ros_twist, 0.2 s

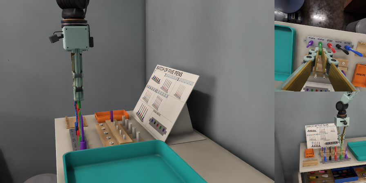R 521 -500 1011, 0 0 -100, 100 1 0, 10. Camera -449 -431 1223, 94 -28 -21, -29 -96 -1

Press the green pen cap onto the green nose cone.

twist: {linear: {x: 0.000, y: 0.000, z: -0.045}, angular: {x: 0.00, y: 0.00, z: 0.00}}
gripper: {position: 0.000}
